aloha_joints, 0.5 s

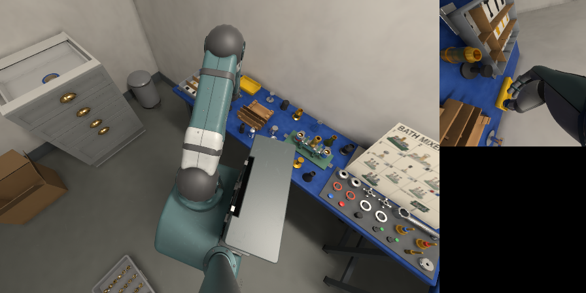R joints 85 51 107 -30 -55, 93 -622 113, -45 -47 -76, 72 -70 0, 15, tips 15 34 125, 21 65 125, 4 65 125. Torso joints 703. Base. Head -71 62. Camera -40 112 856, 15 -44 -88, -95 -33 0
[1.486, 0.882, 1.868, -0.532, -0.959, 0.16, 0.015, 0.034, 0.125, 0.021, 0.065, 0.125, 0.004, 0.065, 0.125, 0.703, 0.000, 0.000, 0.000, -1.239, 1.083]

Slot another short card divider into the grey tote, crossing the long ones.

[1.488, 0.883, 1.867, -0.531, -0.960, 0.16, 0.015, 0.033, 0.125, 0.021, 0.065, 0.125, 0.004, 0.064, 0.125, 0.703, 0.142, -0.017, -0.248, -1.237, 1.083]
